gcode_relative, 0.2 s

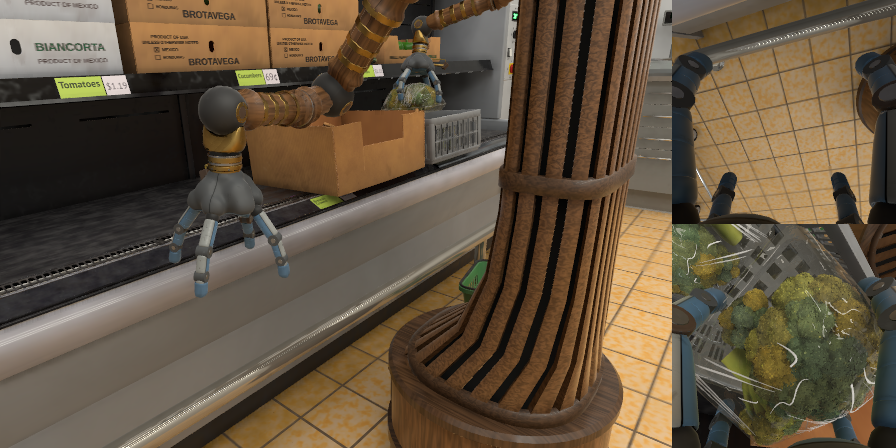R 636 -540 904, -6 24 -97, 4 97 24, 166, tips 0 -95 181, 109 0 177, -1 91 179, -113 0 176. L 294 624 702, 6 5 -100, 51 -86 -1, 195, tips 0 110 179, 110 0 179, 0 -110 179, -110 0 179. Camera -405 1072 1052, 64 -69 -33, -74 -67 -3

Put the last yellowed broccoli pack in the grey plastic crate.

T1 G91 G1 X-2.3 Y-1.9 Z-33.0 A0.0 B0.0 C0.0 S150.6
T1 M100 (index) 1.1 0.9 0.0
